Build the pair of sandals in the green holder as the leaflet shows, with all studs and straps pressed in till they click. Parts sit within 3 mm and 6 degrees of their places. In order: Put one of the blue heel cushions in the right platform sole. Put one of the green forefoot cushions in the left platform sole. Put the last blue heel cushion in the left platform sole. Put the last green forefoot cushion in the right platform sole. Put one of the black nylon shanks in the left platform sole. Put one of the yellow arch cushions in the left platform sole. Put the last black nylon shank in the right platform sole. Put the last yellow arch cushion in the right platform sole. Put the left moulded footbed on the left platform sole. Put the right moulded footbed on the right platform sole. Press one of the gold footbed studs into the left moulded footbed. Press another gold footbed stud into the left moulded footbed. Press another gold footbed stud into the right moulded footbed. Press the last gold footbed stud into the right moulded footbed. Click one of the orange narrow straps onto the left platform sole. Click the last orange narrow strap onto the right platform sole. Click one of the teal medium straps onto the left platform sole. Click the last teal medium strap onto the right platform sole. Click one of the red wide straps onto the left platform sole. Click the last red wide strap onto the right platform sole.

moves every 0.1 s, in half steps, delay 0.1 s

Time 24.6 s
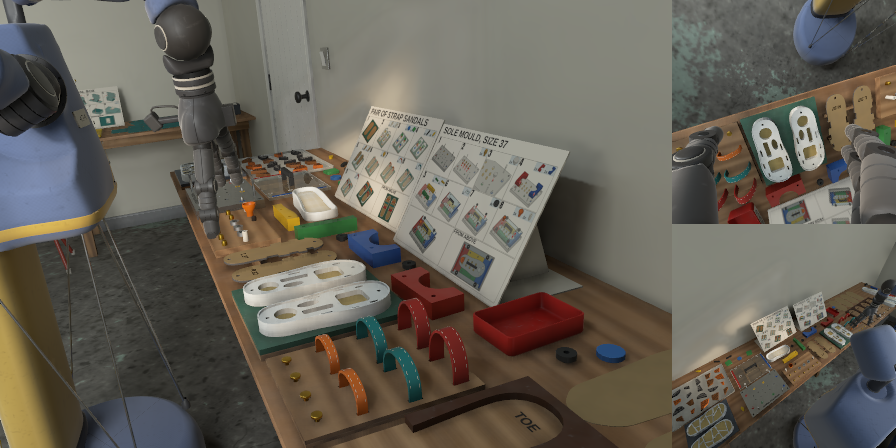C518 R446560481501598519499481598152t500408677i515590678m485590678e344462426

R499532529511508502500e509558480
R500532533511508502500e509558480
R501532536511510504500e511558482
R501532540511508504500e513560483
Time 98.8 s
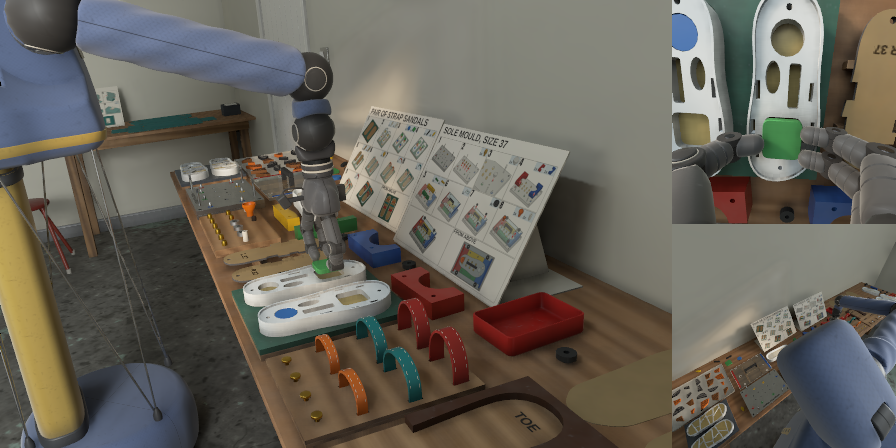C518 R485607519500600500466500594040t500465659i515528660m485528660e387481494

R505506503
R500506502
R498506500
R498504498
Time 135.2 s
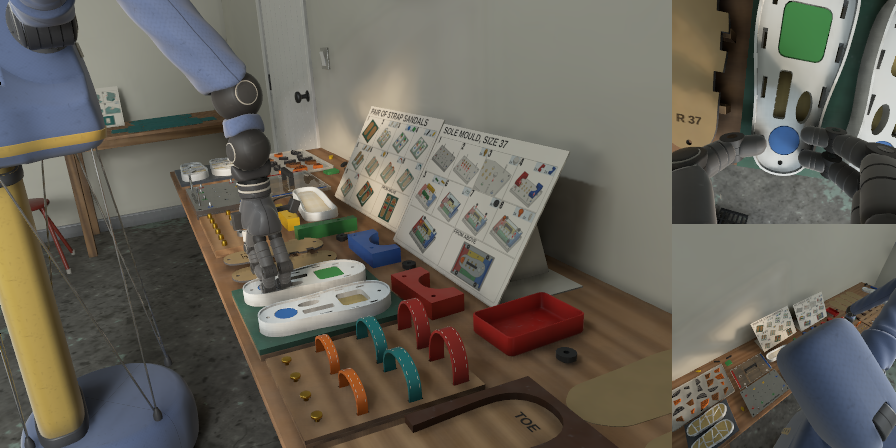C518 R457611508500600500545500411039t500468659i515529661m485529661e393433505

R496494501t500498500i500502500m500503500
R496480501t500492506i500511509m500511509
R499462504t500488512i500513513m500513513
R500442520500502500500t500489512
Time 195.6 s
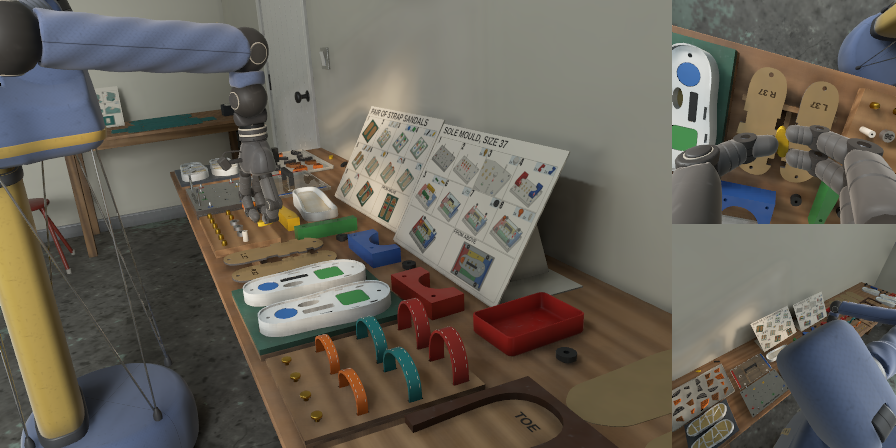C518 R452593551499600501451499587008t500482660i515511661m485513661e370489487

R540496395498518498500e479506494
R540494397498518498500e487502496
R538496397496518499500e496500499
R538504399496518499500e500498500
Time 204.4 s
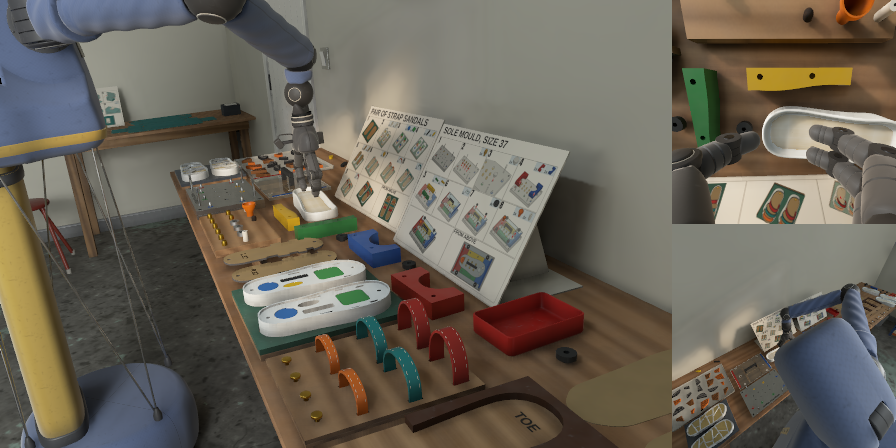C518 R473601642503600501472500596058t500459667i515540668m485539668e443475543

R503496615502498498500e552504594
R503496613
R501498614500496500500e543504602
R503496615e541502602
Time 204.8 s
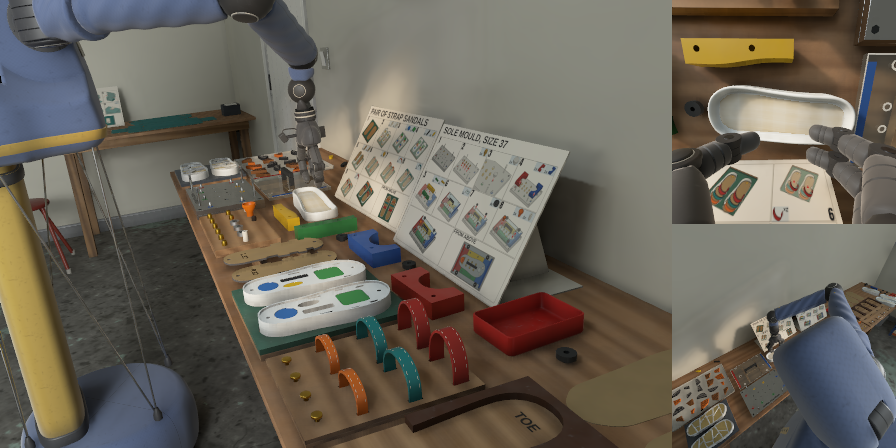C518 R474601667503600501471500596058t500459667i515540668m485539668e454475565

R503496615502498498500e533504604
R505496615502498498500e529506602
R505498613e527510603
R507498613502498498500e521508602
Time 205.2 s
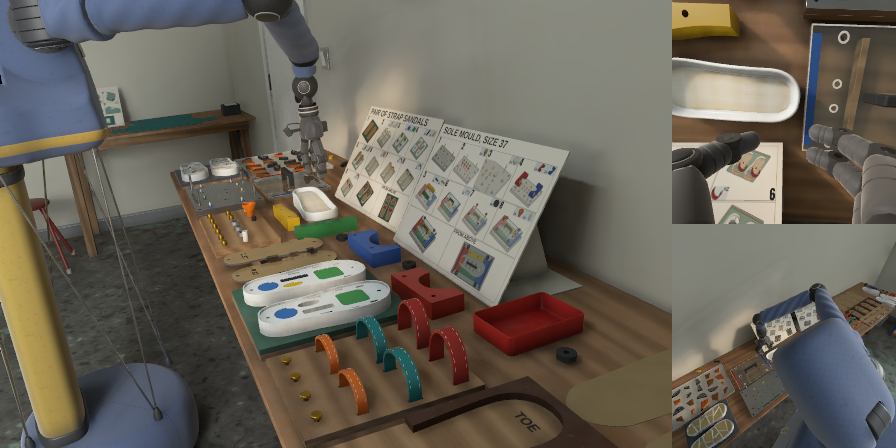C518 R475601691504600501469500595058t500459667i515540668m485539668e462475588

R509496614502498498500e517506605
R511496614502496498500e511508606
R513496614e508508606
R513498612
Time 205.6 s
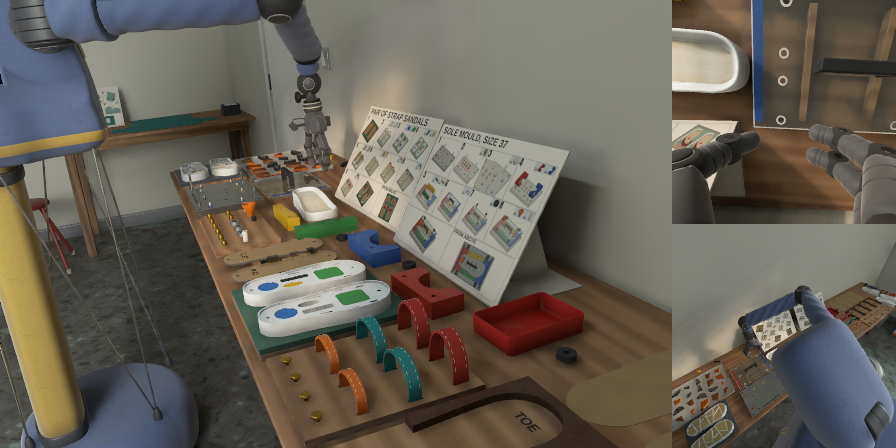C518 R478601716504600501467500594058t500459667i515540668m485539668e465476612

R513498612502498498500
R513496614
R513496614502498498500
R513498614499498496500e481506617
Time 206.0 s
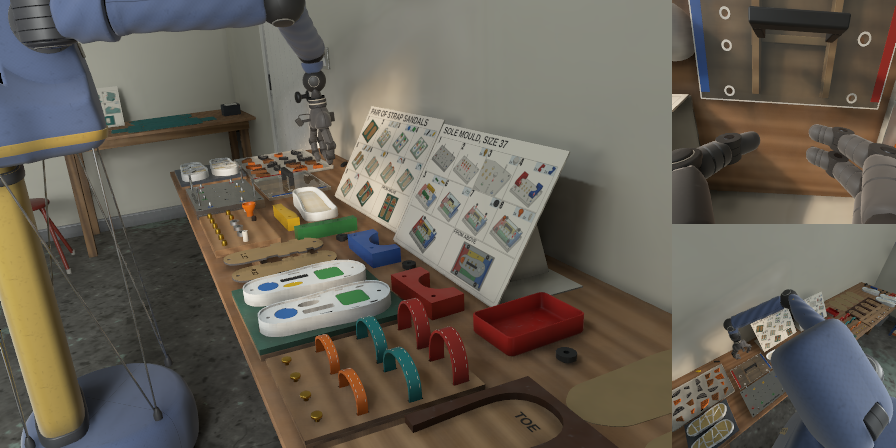C518 R481601740504600502466500594058t500459667i515540668m485539668e465478635

R513498614499496496500e477506618
R511496614e471510617
R513498612502498498500e466518614
R515492613e459514619
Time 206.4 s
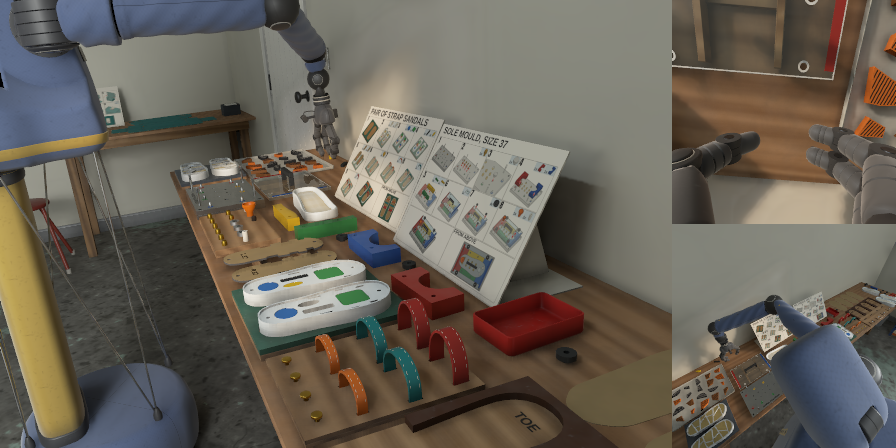C518 R484602764505600501464501593058t500459667i515540668m485539668e460480660

R513496612501498496500e450514623
R510502610e440522625
R514498607501498496500
R511504590
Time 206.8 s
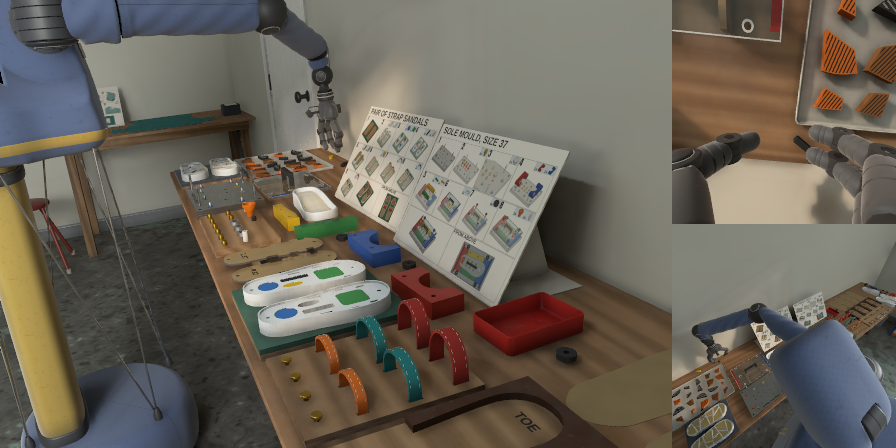C518 R487601788505600502463500593058t500459667i515540668m485539668e449482685

R506508568
R503516536
R500520512
R500514498
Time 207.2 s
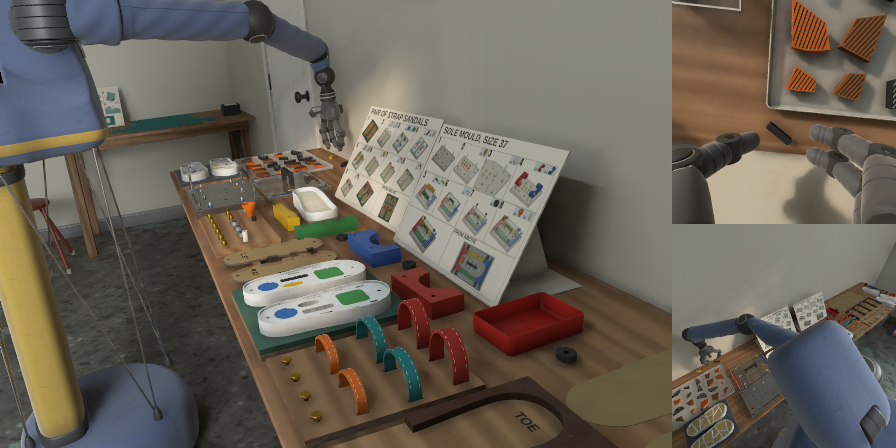C518 R489604800506600502462501593058t500459667i515540668m485539668e437487704

hold
hold
hold
hold
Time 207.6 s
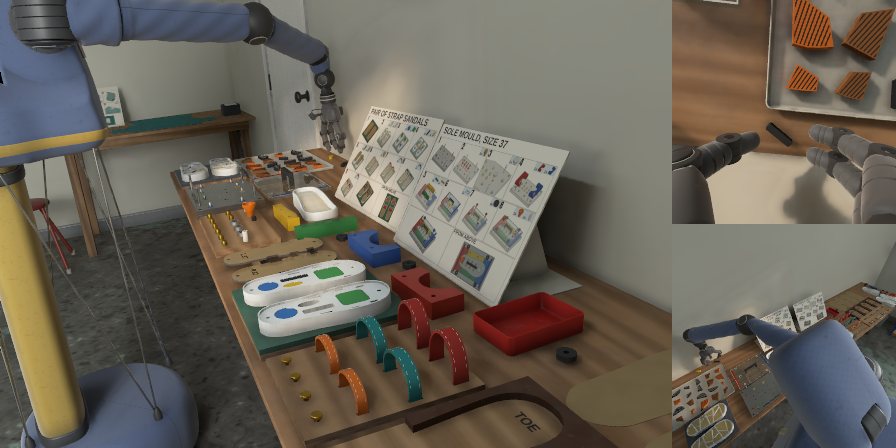C518 R489606800507600502462500593058t500459667i515540668m485539668e437488704

hold
hold
R495498497
hold
hold
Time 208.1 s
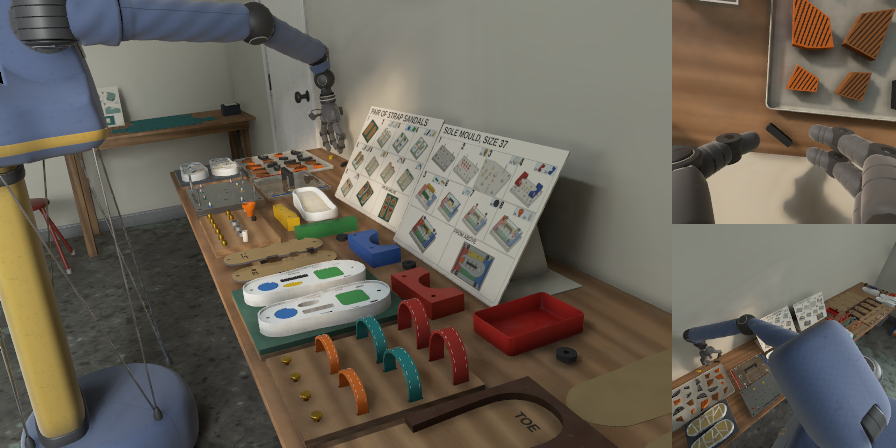C518 R489606800507600502462500593058t500459667i515540668m485539668e437488704

R496498499500498500500
hold
R504504499502498498500t500500499i500500499m500500499
R516516501503492493500
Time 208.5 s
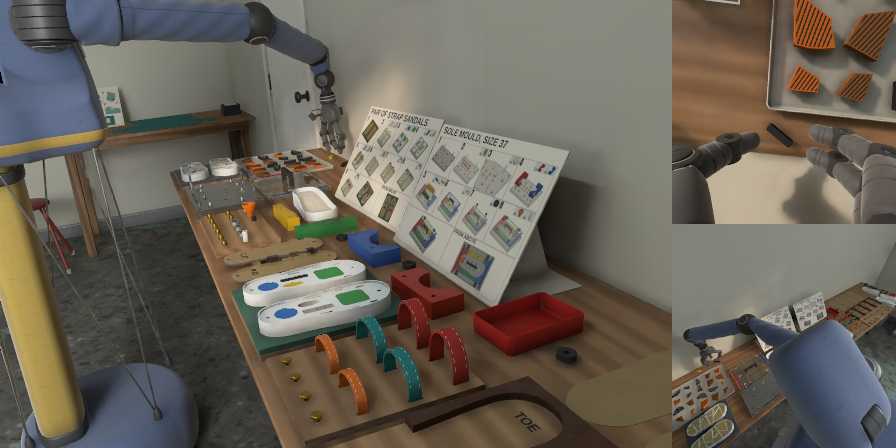C518 R489606800507600503461500592058t500459667i515540668m485539668e437488703

R522532500503490493500
R518544501503494495500
R511544502
R502534502502498498500
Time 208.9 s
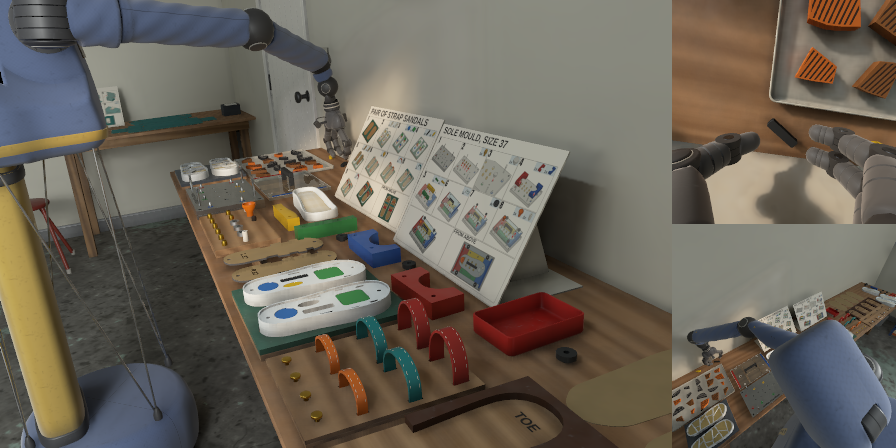C518 R494614800510599505457500590058t500459666i515539667m485539667e437492704

R498520498
hold
hold
hold
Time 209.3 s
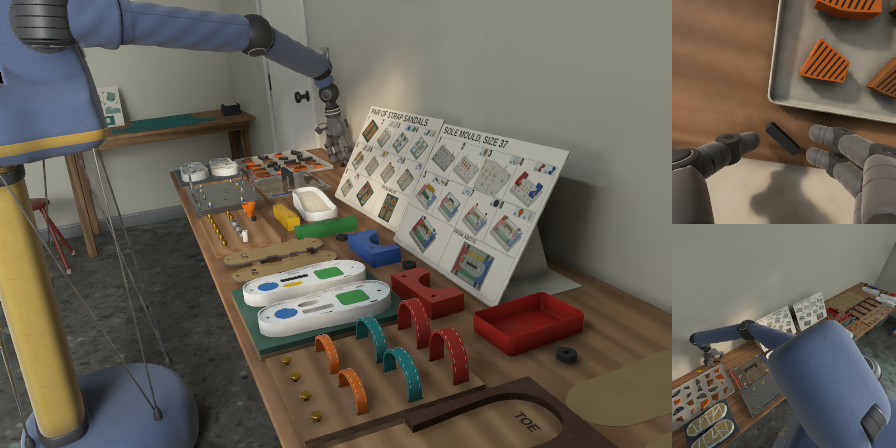C518 R494618800510599505456500590058t500459666i515539667m485539667e435496705

R496500501
R496502503500502498500
R496504501
R496504499
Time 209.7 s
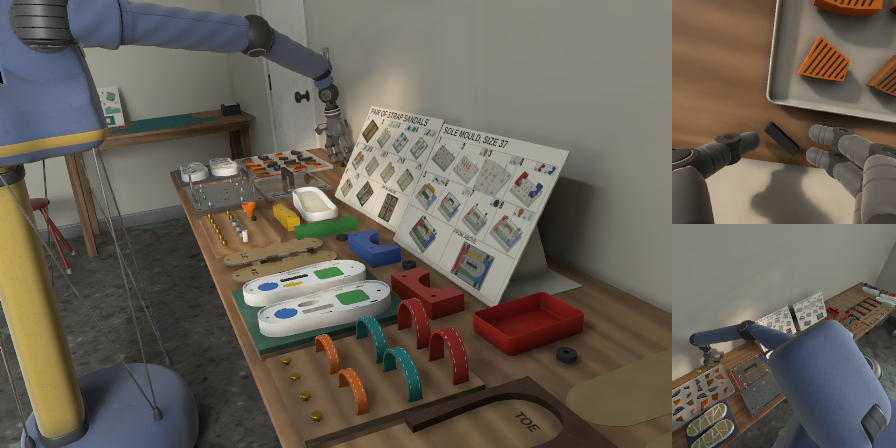C518 R494619801511599505457500590058t500459666i515539667m485539667e435496705

R496504499
R496504499
R496504499
R496496499i500500501
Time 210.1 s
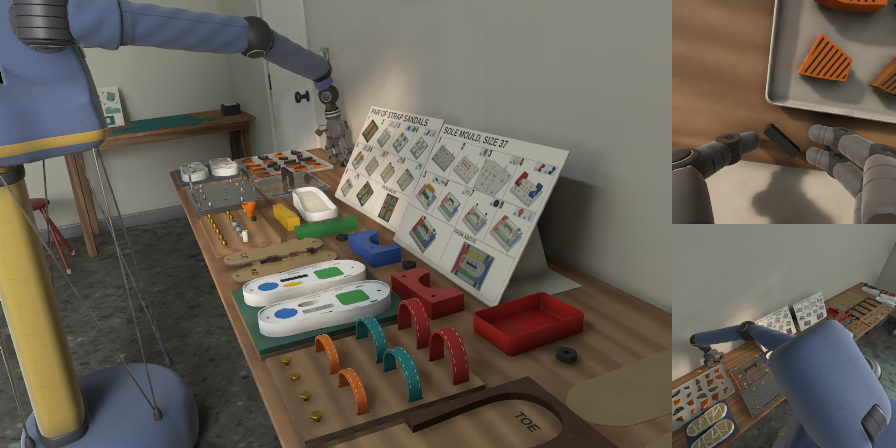C518 R494620801511599505457500590058t500459666i515539666m485539667e435497705

hold
hold
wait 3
R496504499t500503496i500495493m500495493
R493510497t500506493
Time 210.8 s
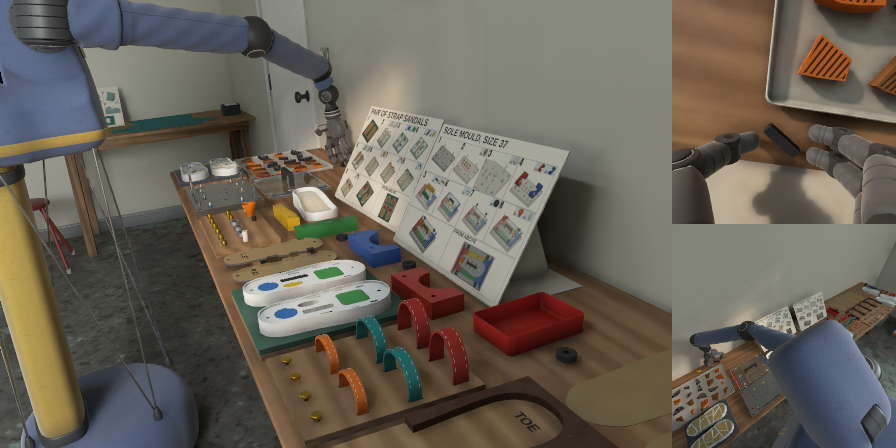C518 R494619801511599505457500590058t500459666i515539667m485539667e435497705

R493508497498500500500i500495494m500495494
Ri500496498m500496498
Ri500496500m500495500
Rt500501500i500495500m500495500
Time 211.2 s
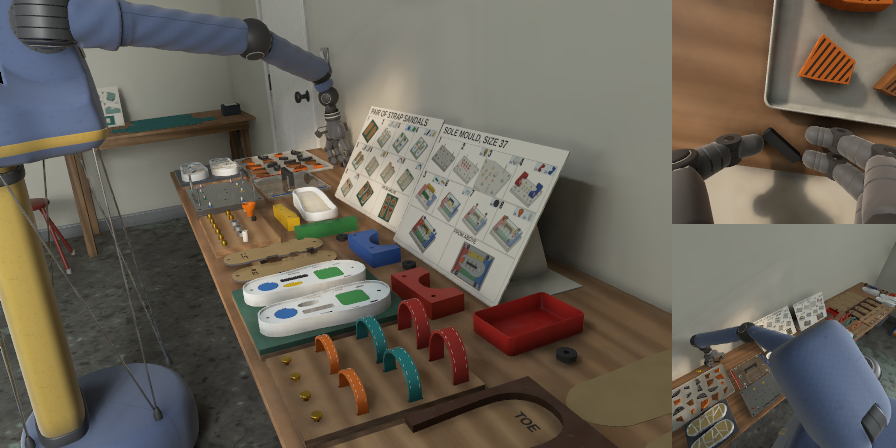C518 R494621800511599505457500590046t500465659i515533660m485533660e433499707

Rt500502500i500495500m500495500
R498494498t500503500i500495500m500495500
Ri500495500m500495500
Rt500506500i500495500m500495500
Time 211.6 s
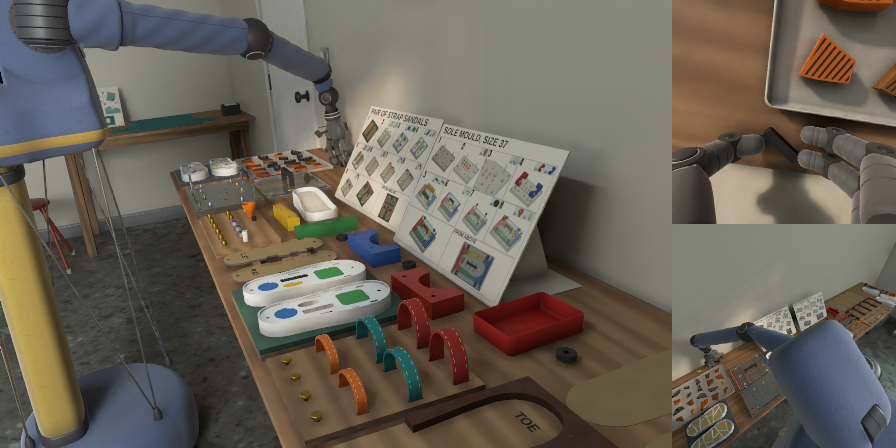C518 R494621800511599505457500590038t500467659i515527660m485527660e434499706

Ri500495500m500495500
R496496499t500505500i500495500m500495500
Rt500504500i500495500m500495500
Rt500504500i500495500m500495500
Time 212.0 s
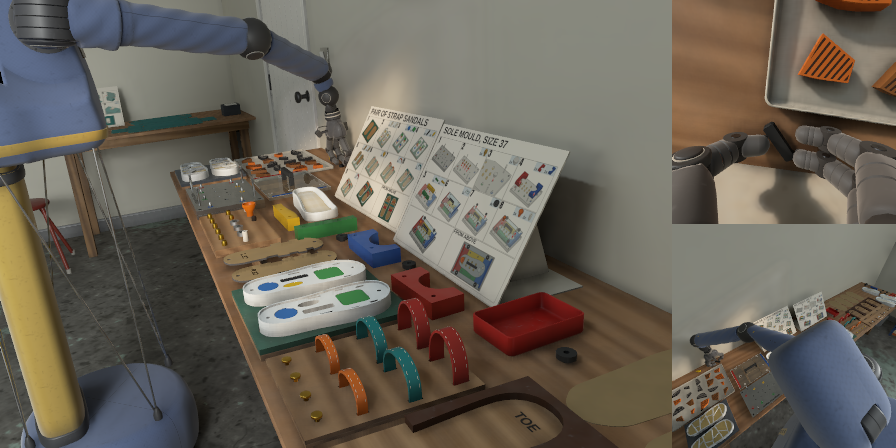C518 R494621800511599505457500590027t500472659i515522660m485521660e433498706

R498496498t500504500i500495500m500495500
Rt500505500i500495500m500495500
R496496499t500505500i500495500m500495500
Rt500505500i500495500m500495500
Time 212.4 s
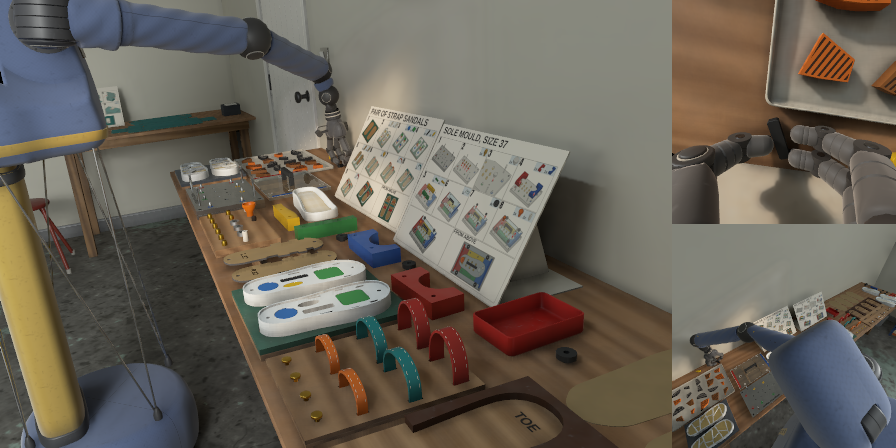C518 R494621800511599505457500590016t500477659i515516660m485516660e433498707

Rt500505500i500495500m500495500
Rt500505500i500495500m500495500
R496496499t500500499i500498500m500498500
Rt500503497i500497498m500497498
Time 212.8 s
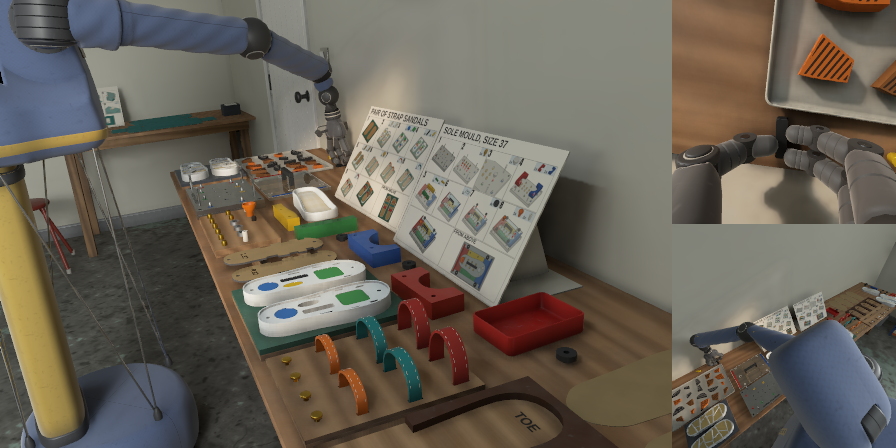C518 R494620800511599505457500590007t500482660i515511661m485511661e434498706

Rt500507495i500495496m500495496
Rt500510494i500493495m500494495
Ri500494496m500494496
Rt500511494i500493497m500493496
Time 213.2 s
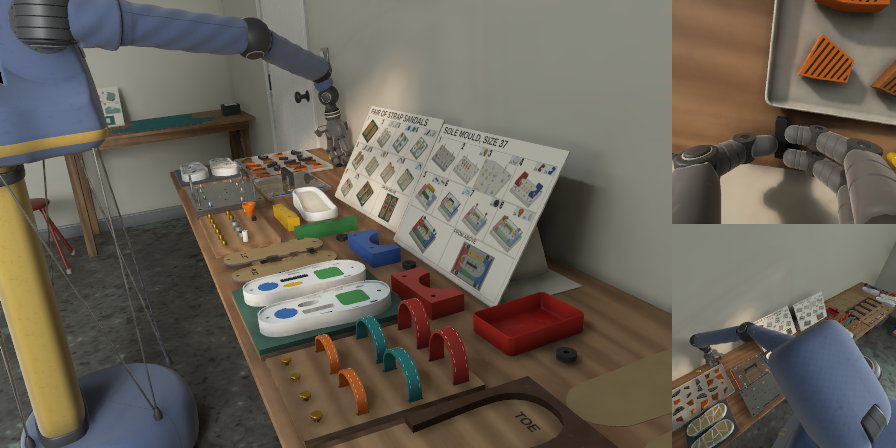C518 R494620801511599505457500590007t500481659i515510659m485510660e434498706

R496494499m500493497
R496480499
R497460496
R496434489
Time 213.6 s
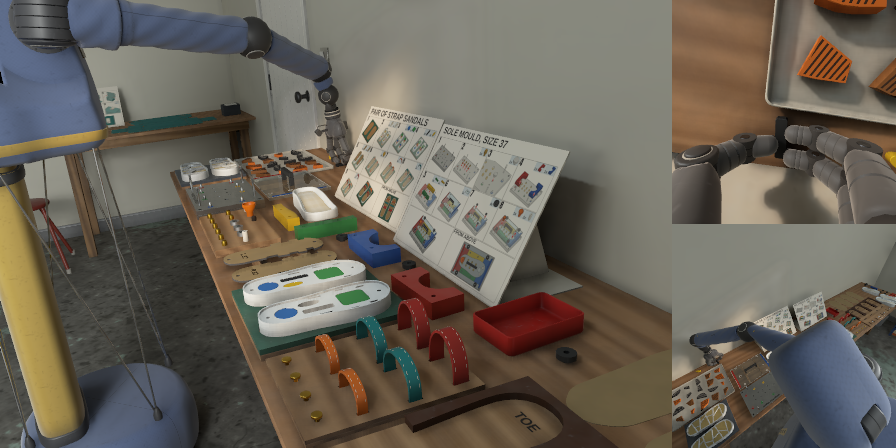C518 R494619801511599505457500590006t500481660i515510660m485510660e434497706

R494420477
R491422449
R483438422
R481462400500502502500e562464387
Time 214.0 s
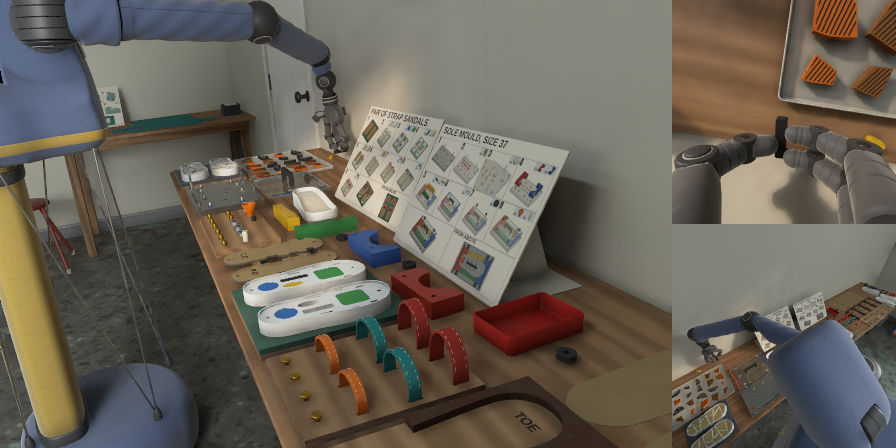C518 R493605795512599505457501590006t500481660i515510660m485510660e444486694

R478484392
R477496388498502502500
R477498388
R479498386
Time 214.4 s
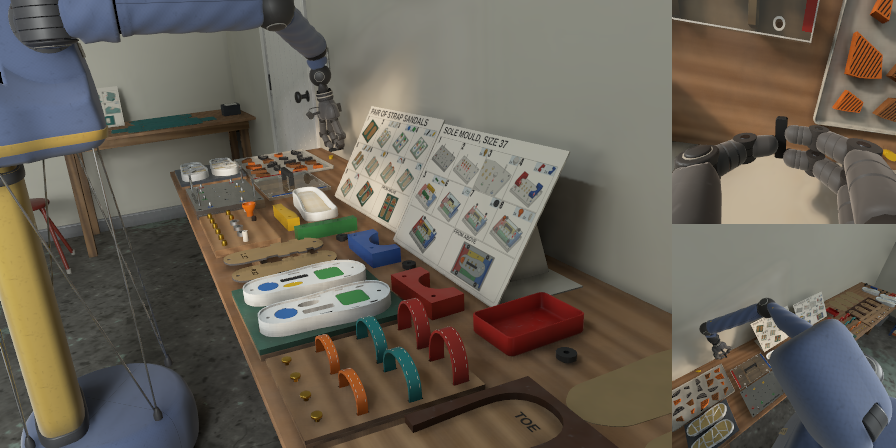C518 R489600773512599505458500591006t500481660i515510660m485510660e457479669

R479500386498502502500
R477500386e521492396
R477500386e518492397
R479498386e513496396
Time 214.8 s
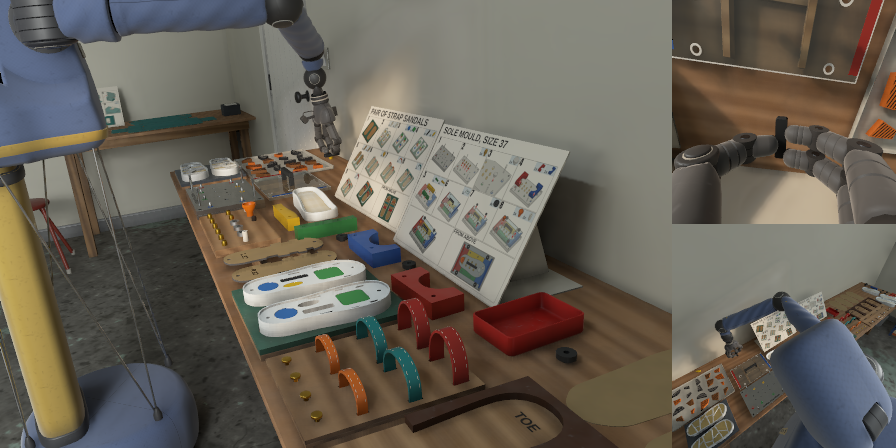C518 R485600750512599505459500591006t500481660i515510660m485510660e463478644

R479498388498502502500
R477498388
R477500388e501498394
R479496388e496496393
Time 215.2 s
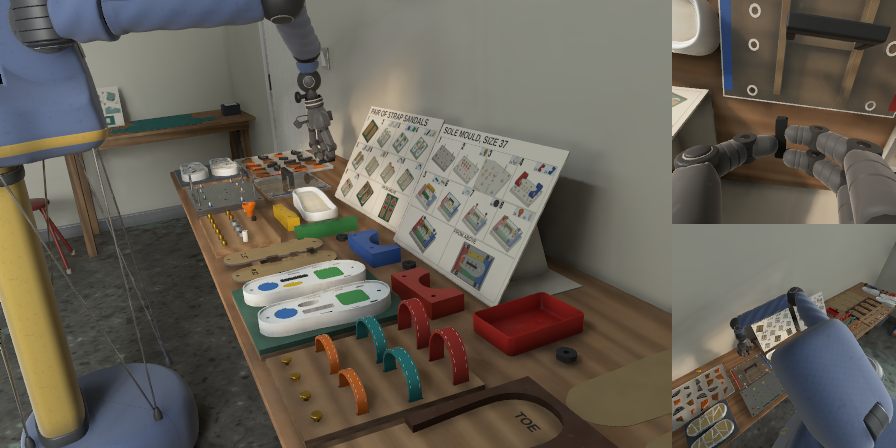C518 R481600722512599505460500592006t500481660i515510660m485510660e465476615

R481496388500502500500e491496394
R483498387
R485498389498502502500
R489498388
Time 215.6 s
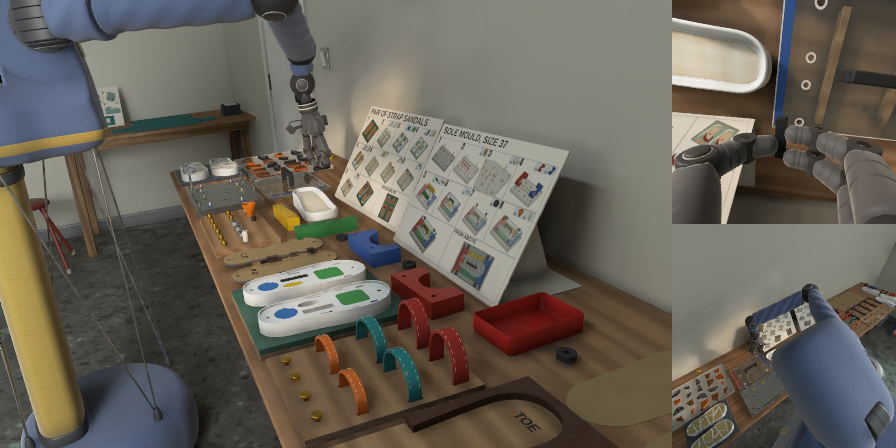C518 R478600701512599505460500592006t500481660i515510660m485510660e464475597

R494498389e470498396
R497496387500502500500e466494392
R499496386
R500496388
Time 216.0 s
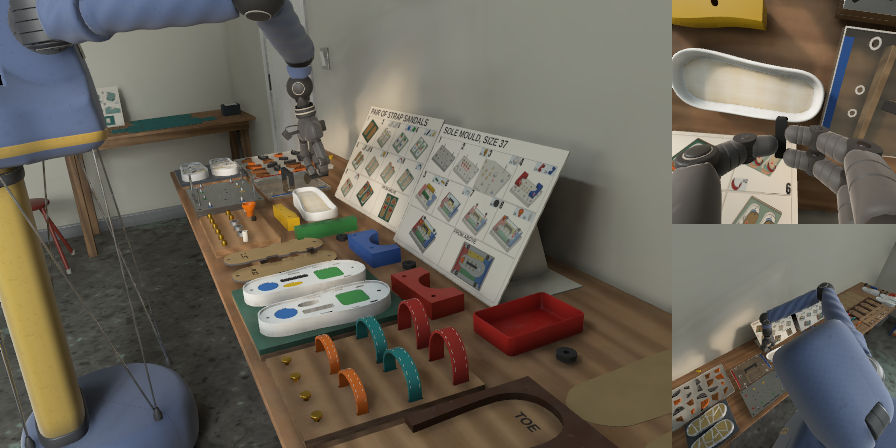C518 R477600677512599505461500592006t500481660i515510660m485510660e458474574

R500498388498502500500
R500496388t500512493i500494498e450500404
R500496388e446498406
R500496388
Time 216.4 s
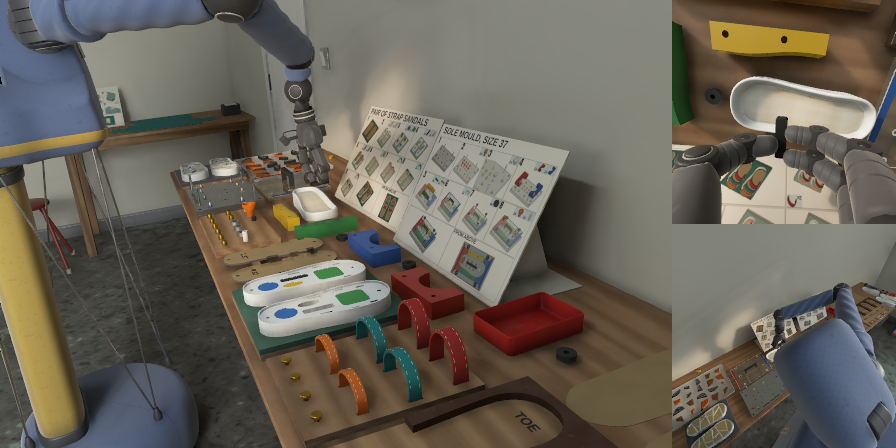C518 R478600653512599505462500593006t500482660i515510660m485510660e447475551

R500496388500502500500
R500496388
R500496388498502500500
R500496388
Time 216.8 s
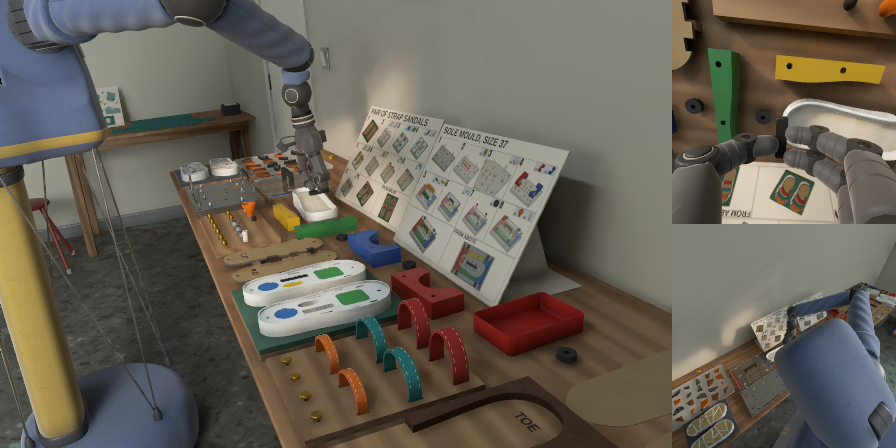C518 R479600629512599505463500593006t500482660i515511661m485511661e433476530

R500498388e427506426
R500498388e426504430
R502496388500502500500e425506437
R502496388
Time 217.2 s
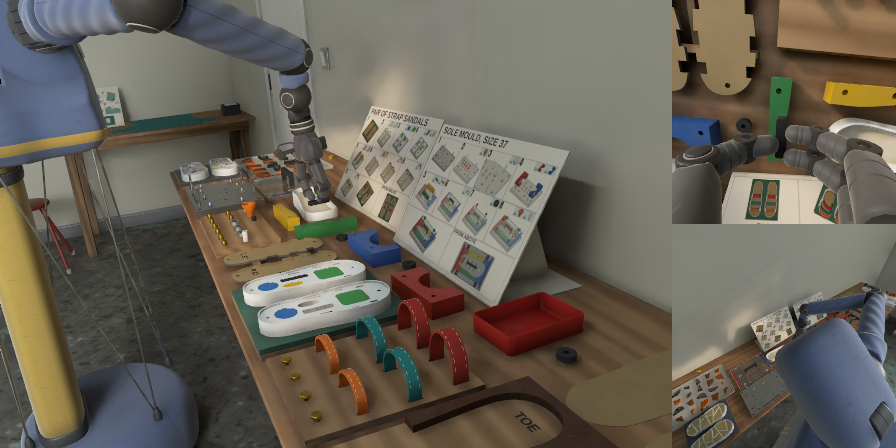C518 R479600602511599504463500593006t500482660i515511661m485511661e413477511

R500496388498502500500
R499496386
R499496386
R500496388500502498500
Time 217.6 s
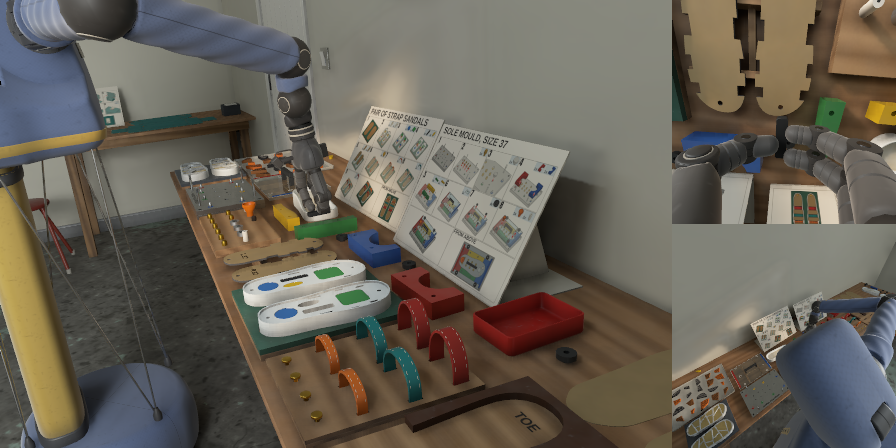C518 R480599580511599504464500593006t500482660i515511661m485511661e401479502

R500496388
R500496388e442510472
R500496388498502500500e447512475
R502496388e451512479
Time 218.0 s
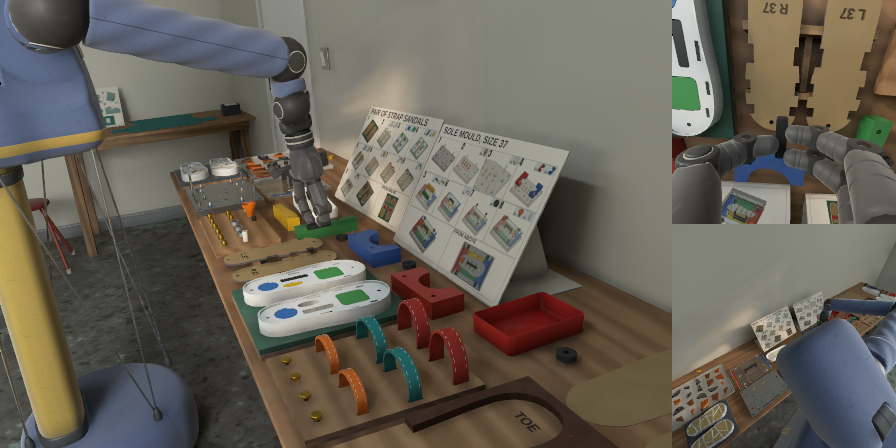C518 R481599556511599505465500594006t500482660i515511661m485511661e386481494

R500498388e456508482
R500496388498502498500e461508485
R500494388
R500496388
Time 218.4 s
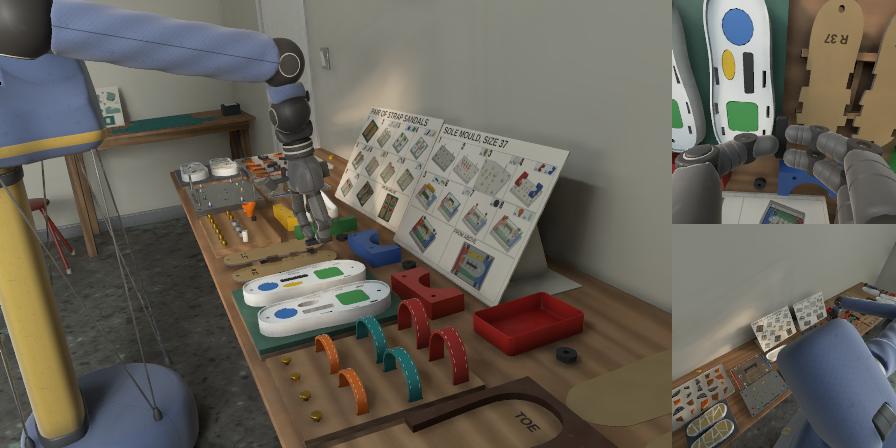C518 R482599532511599504466500594006t500482660i515511661m485511661e375483489

R500498388498502500500
R500496388e489502496
R500496388e487506496
R500498390
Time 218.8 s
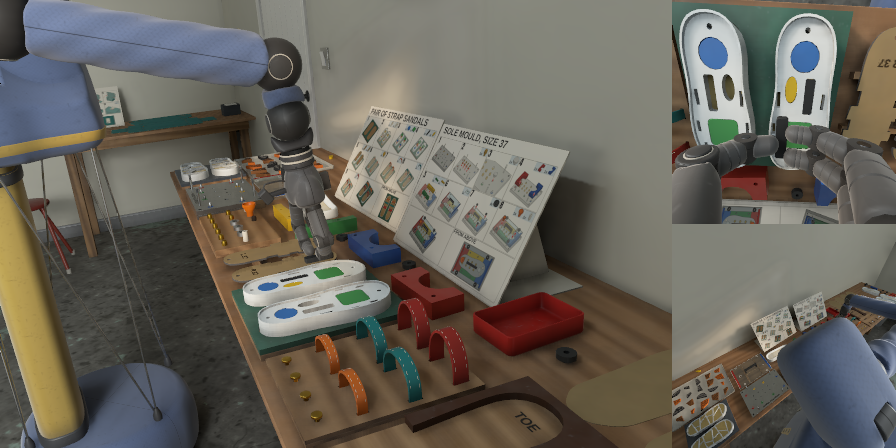C518 R482599505511599504467500594006t500482660i515511661m485511661e369483487

R498500392498502498500
R500512411
R498528433
R500532465
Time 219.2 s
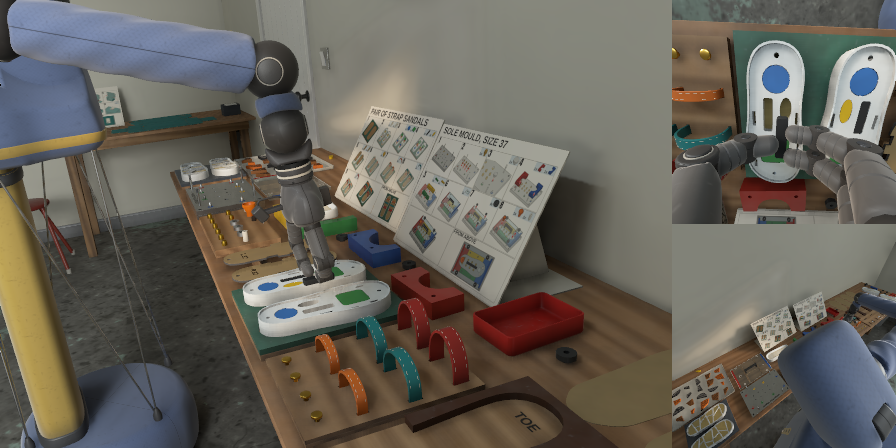C518 R483601485511599504468499595006t500482660i515511661m485511661e369482486

R500528490
R498516500
hold
hold
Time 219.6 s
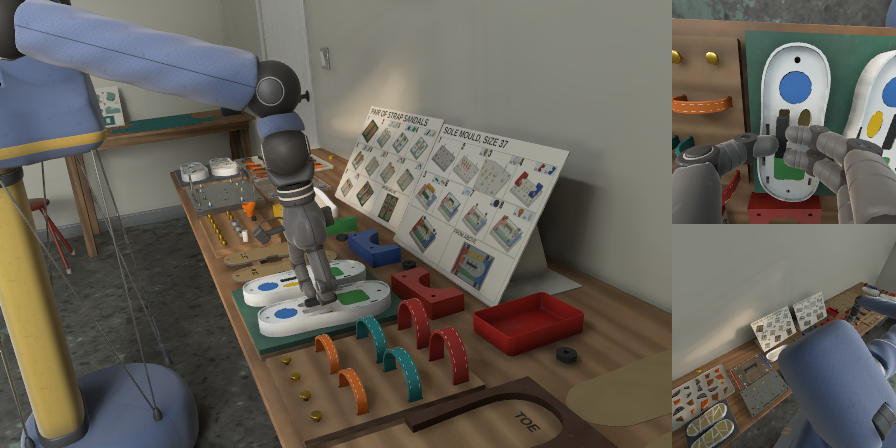C518 R483607480512599504468500595006t500482660i515511661m485511661e371482487

hold
hold
hold
R499496504
hold
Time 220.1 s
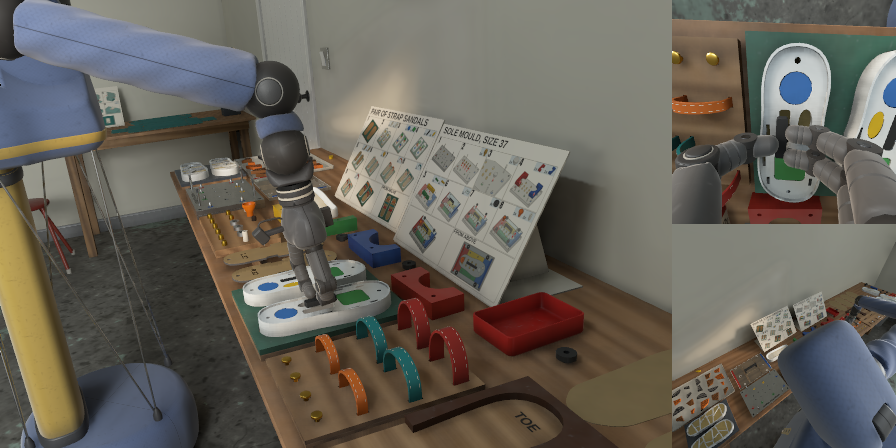C518 R483607480512599503468501595006t500482660i515511661m485511661e371482487

R499496504
hold
hold
hold
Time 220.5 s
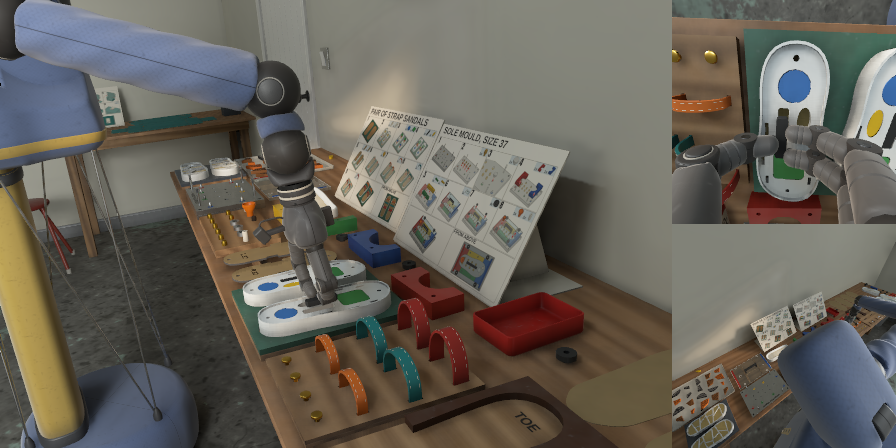C518 R484607481512599503468501595006t500482660i515511661m485511661e371482487

R494498501
R492500501500496500500e509510502
R490504502e511510502
R494506501e517500505
R496508503500498500500e518494507
